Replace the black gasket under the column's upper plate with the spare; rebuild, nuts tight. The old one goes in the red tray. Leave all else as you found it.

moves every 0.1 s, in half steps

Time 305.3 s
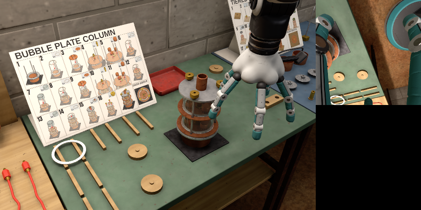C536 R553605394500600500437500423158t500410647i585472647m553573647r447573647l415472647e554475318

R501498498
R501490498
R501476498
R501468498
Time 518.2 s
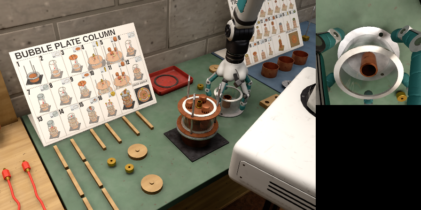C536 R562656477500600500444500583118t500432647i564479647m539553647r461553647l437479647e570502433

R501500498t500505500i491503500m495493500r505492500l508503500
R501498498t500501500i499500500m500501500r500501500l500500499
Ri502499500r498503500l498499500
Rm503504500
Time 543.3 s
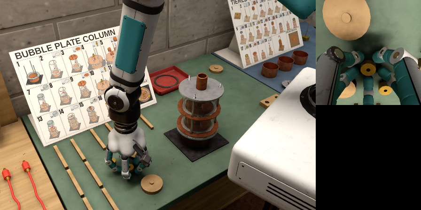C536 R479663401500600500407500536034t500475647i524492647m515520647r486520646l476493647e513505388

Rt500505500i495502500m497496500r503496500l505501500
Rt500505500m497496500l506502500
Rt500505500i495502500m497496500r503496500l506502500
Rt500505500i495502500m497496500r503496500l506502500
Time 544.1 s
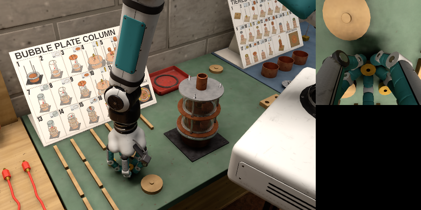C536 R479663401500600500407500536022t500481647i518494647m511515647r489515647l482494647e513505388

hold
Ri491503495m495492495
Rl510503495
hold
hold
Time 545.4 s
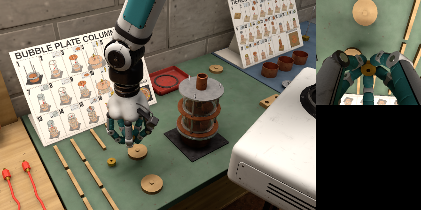C536 R482634403499600500402499522021t500482647i517495646m511515647r489515646l483495647e529485383

R544414546500452500500
R554426556501452498500
R561434564501452498500
R564440567501452498500
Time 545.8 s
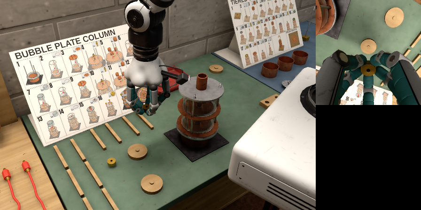C536 R494618416499600500401499485021t500482647i517495646m511515647r489515646l483495647e545475383

R568444569501452498500
R568444569500452500500
R568444569500452500500
R568444569501450498500
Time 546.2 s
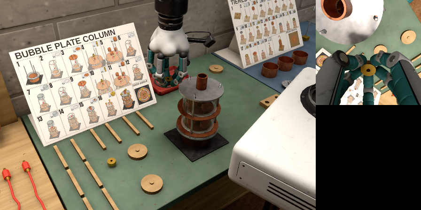C536 R508606431499600500413499451021t500482647i517495646m511515647r489515646l483495647e559470383

R568450572501450498500m495492496
R567462571501452498500
R556498561501458498500
R540534544501466498500
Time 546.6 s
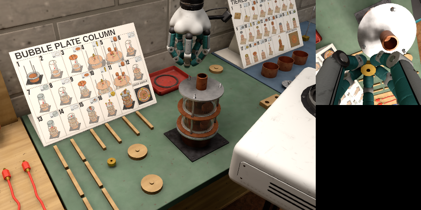C536 R520601443499600500432499427021t500482647i517494646m511515647r489515646l483495647e565469384

R522546523501482498500
R508536506503494499500
R504518500
hold
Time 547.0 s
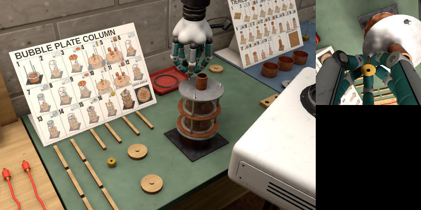C536 R523609446500600500439500421021t500482647i517494646m511515647r489515646l483495647e563471389

hold
hold
hold
R501502498
R501508498
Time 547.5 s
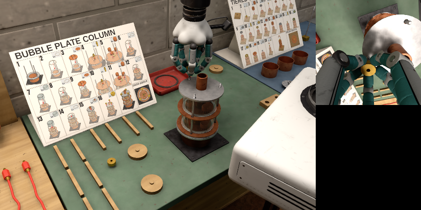C536 R523609446500600501439500421021t500482647i517494646m511515647r489515646l483495647e562471390

R503510499
R503510499
R503510499
R503510499
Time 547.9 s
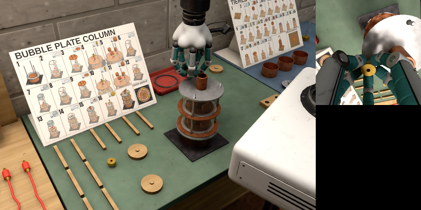C536 R523612446500600500439500421021t500482647i517494646m511515647r489515646l483495647e561472391

R503508499
R503508499
R503510499
hold
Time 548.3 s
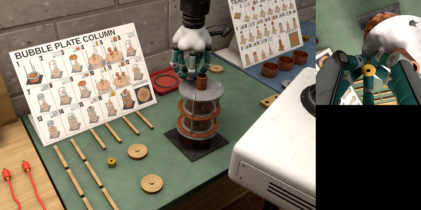C536 R523614446500600501439500421021t500482647i517495646m511515647r489515646l483495647e560473393

R503498499
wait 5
R503498499t500506497i493502497m496493496l509501496
Rt500502499i497501499m498497499r502497499l504501499
Rt500499500i500500499m500501500r500501500l499500500
R503498499i501500500
Rt500499500m501501500r500501500
R503496499i501500500r499501500l499500500
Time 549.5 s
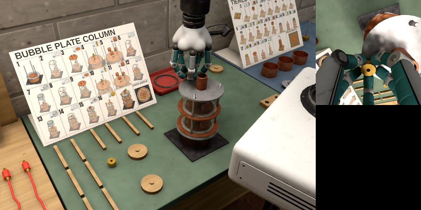C536 R523613446500600501439500421024t500480647i519494647m512516647r489516647l481494647e560473392

R503490499t500498500i502499500m502502500r498502500l498499500
R503482499t500497499i503499499r498502499l497499499
R501478498t500498500i502499500
R501480498r499501500
